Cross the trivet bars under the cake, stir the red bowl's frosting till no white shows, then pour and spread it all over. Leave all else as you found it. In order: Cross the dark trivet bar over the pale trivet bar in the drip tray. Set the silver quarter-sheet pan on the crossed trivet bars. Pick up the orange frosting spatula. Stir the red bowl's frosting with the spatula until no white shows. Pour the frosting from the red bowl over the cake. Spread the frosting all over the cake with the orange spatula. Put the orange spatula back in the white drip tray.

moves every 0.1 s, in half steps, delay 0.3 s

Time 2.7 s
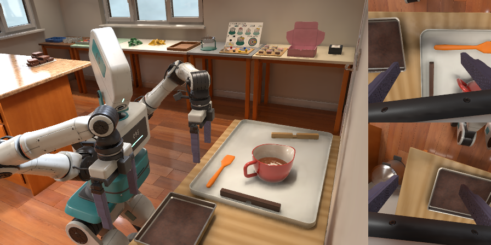C525 R445636408500600500535500594128e373592411 L504640482500600500535500594128e487587554

hold
R500496500 L500496500
R500488500e500488500 L500488500e500488500
R500476500e500474500 L500476500e500474500
R500464500e500464500 L500464500e500464500
R500456500e501458502 L500456500e499460498
R500450500e502456503 L500450500e498458497
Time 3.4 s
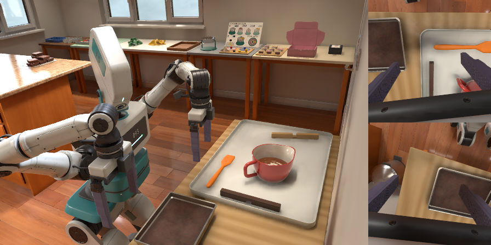C525 R445634408500600500535500594128e374589411 L504637482500600500535500594128e487584554

R500454500e501458502 L500454500e499460498
R500460500e500460500 L500460500e500460500
R500462500e499460498 L500462500e500460500
R500460500e500460500 L500460500e500460500
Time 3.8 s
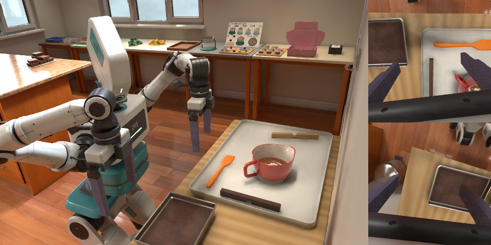C525 R445623408500600500535500594128e374580411 L504627482500600500534500594128e486575553

R500460500e500460500 L500460500e500460500
R500460500e500460500 L500460500e500460500
R500462500e499462498 L500462500e500460500
R500460500e500460500 L500460500e500460500
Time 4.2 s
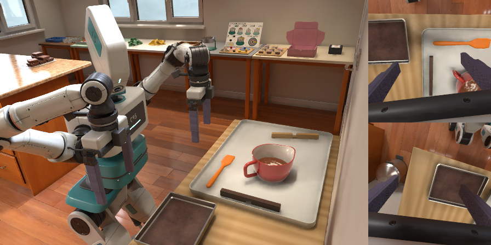C525 R445614408500600500535500594128e374571411 L505618482500600500534500594128e486566553

R500460500e500460500 L500460500e500460500
R500460500e500460500 L500460500e500460500
R500462500e499462498 L500462500e500460500
R500462500e500460500 L500462500e500460500
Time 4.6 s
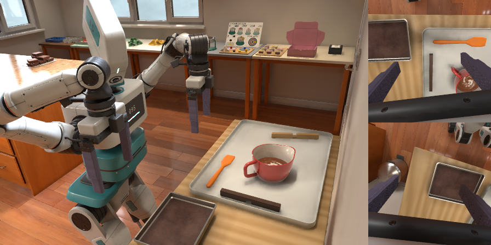C525 R445605408500600500535500594128e374562411 L505609482500600500534500594128e486557553

R500462500e500460500 L500462500e501460502
R500468500e498464497 L500468500e504460502
R500480500e497474495 L500480500e505470504
hold
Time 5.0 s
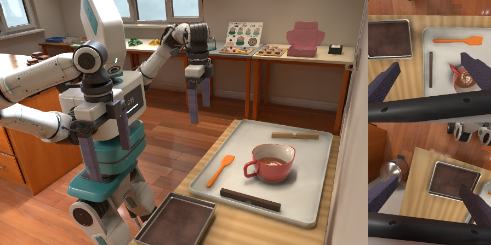C525 R445597408500600500535500594128e374553411 L504600482500600500535500594128e486548553

hold
hold
hold
hold
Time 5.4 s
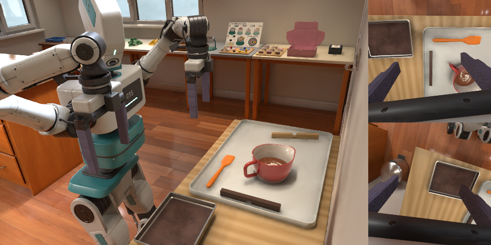C525 R445594408500600500535500594128e373550411 L505598482500600500535500594128e487544554

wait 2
R496500498502502499500
R491502494501506497500
R487504487502508496500
R486504486504510495500e479518494
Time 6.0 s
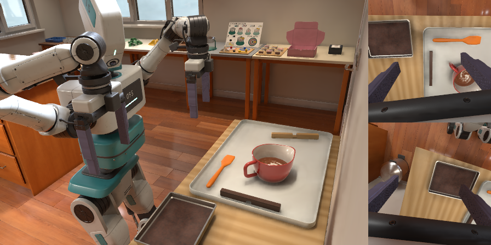C525 R445594408500600501535499594128e373550411 L505598482500600500535500594128e487544554

R483508485506512494500e476520497
R481510482506514494500
R479514480508514494500
R481518482510514493500
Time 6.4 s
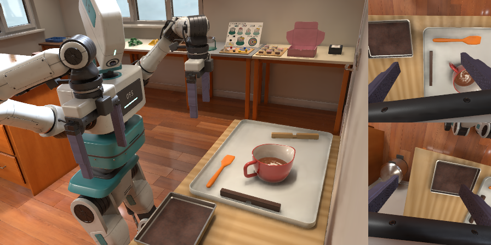C525 R441595405505600503542495590128e368555409 L505598482500600500535500594128e487544554

R483522485510516493500e474544486
R487526487510516493500e477546487
R491528489512514492500
R497532495513512494500
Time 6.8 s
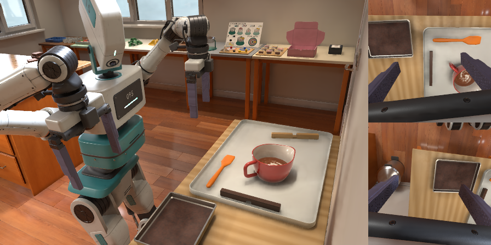C525 R437599401511599510552486584128e363564406 L504598482500600500535500594128e487544554

R503534498513510494500e498562479
R512534504513506494500e508568476
R520532508512504497500e519562475
R527530516511502498500e529554476
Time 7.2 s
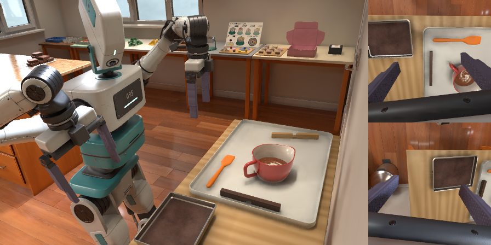C525 R436606400518597518559475577128e360577402 L504598482500600500535500594128e487544554

R535526520508500497500e535550477
R540520524506498498500e542542477
R542514527502496499500e550538478
R546510529500494500500e556530480
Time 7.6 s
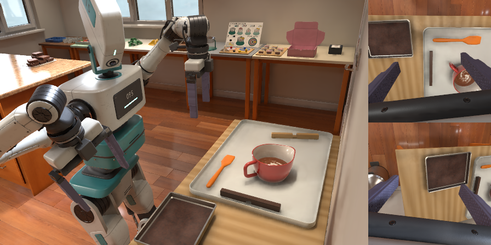C525 R443613403521594525559467574128e366589397 L505598482500600500534500594128e487545554

R548504533497494499500e561518483 Le503496501
R547498534493492500500e559504487 Le503502501
R544490533490492499500e560494489 Le502506499
R543486532488492501500e559488494
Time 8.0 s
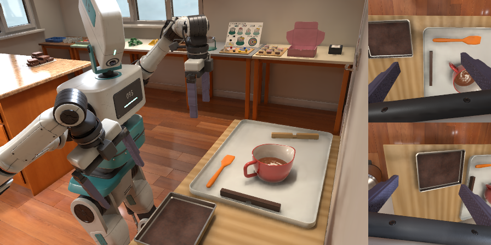C525 R454615410520595526556467576128e378596392 L505598482500600500535500594128e487544554

R539484529486494500500e558478497
R535482527484494501500e552474499
R530482523483494499500e547470502
R526480521483496499500e541470504
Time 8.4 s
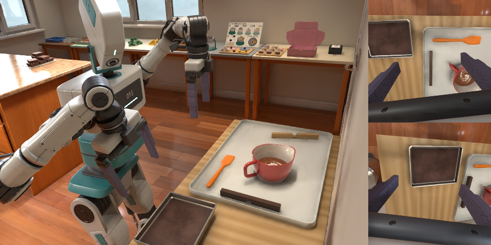C525 R462613417518597518552475582128e392593391 L505598482500600500534500594128e488545554

R522480519483498499500e535468506
R520480516483498499500e529464507
R515482512483498499500e524468508
R513482508484500498500e520470508
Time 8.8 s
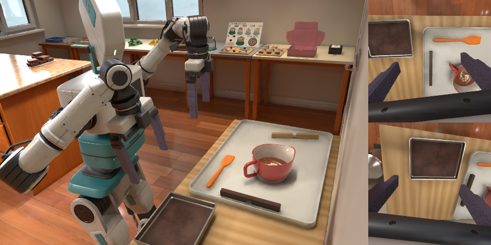C525 R468608421517598505549487586128e401586391 L505598482500600500535500594128e487545554

R510486508487500499500e514474507
R508488504490500499500e512478507
R505490504493500500500e508486504
R504494502e502490503
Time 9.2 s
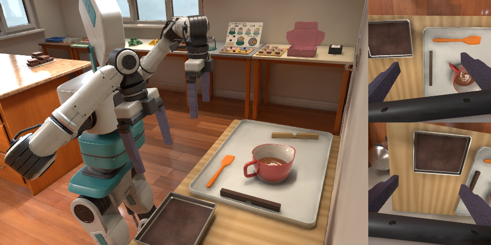C525 R471604424518598493549498587128e406579393 L504598482500600500535500594128e487545554

R503498501499500498500e501496502
hold
hold
hold
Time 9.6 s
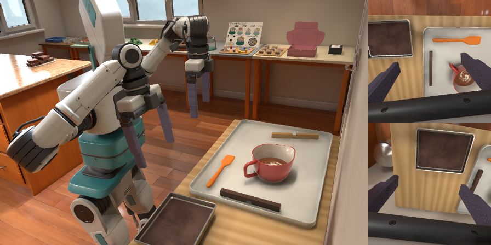C525 R472603424518598490549500587128e407577394 L505598482500600500535500594128e487545554

L509504518499500498500
L518506538498502494500
L529508558497504492500e511484570
L534508573496504491500e510484584
L539510584495504489500e512492598
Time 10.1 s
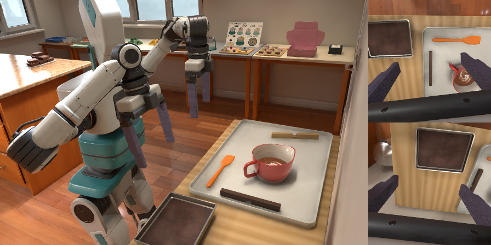C525 R472603424518598490549500587128e407577394 L506598484501600499535500594128e489544559

L543512589495504489500e510498602
L541512583497504488500
L537510574498504489500
L529508562497504492500
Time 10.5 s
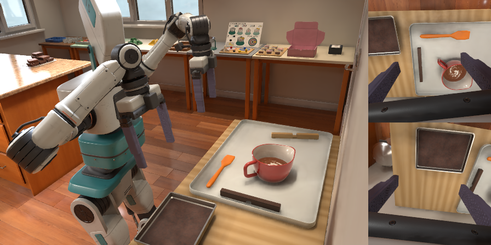C525 R472603424518598490549499587128e407577394 L514601501509599496538501593128e491542580

L525506553498502494500
L521504542498502494500e493504540
L514502529499502496500
L506502516
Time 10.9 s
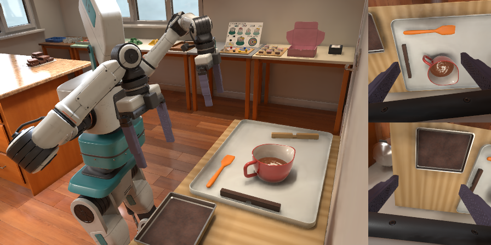C525 R472603424519598490549499587128e407577394 L521603517516598492541501591128e492544596

hold
hold
hold
B500500502
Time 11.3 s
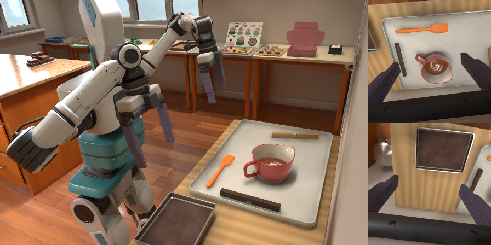C525 R472603424518598490549500587128e407577394 L524603522519598491542500591128e491545600

B500500508
B500500516
B500500524
L501500502 B500500533
